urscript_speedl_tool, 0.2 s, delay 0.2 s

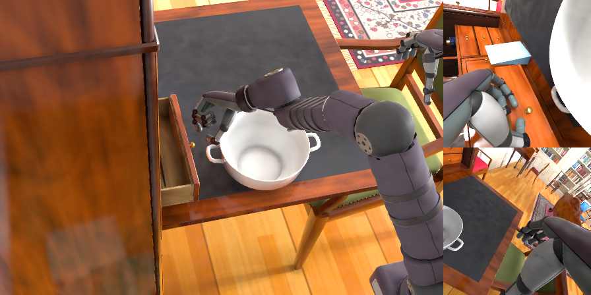R 492 934 872, 0 100 0, -25 0 97, 114, tips 15 -24 137, 21 109 141, 4 109 141, -13 110 136, -28 111 118. L 31 1168 855, -53 69 -50, 56 -16 -81, 9, tips 16 -24 122, 16 -61 123, 7 -35 80, -9 -32 70, -22 -31 62. Camera 1336, 6 82 58, 100 -7 0

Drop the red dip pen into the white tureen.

speedl(in_tool([0.000, 0.000, 0.000, 0.00, 0.00, 0.00]), a=5) # right
rq_move(0) # right
set_thumb([0.000, 0.000, 0.000]) # right
set_index([0.000, 0.000, 0.000]) # right
set_middle([0.000, 0.000, 0.000]) # right
set_ring([0.000, 0.000, 0.000]) # right
set_little([0.000, 0.000, 0.000]) # right
speedl(in_tool([-0.051, -0.012, -0.028, -0.10, 0.44, -0.57]), a=5) # left
rq_move(234) # left
set_thumb([0.000, 0.000, 0.000]) # left
set_index([0.000, 0.000, 0.000]) # left
set_middle([0.000, 0.000, 0.000]) # left
set_ring([0.000, 0.000, 0.000]) # left
set_little([0.000, 0.000, 0.000]) # left
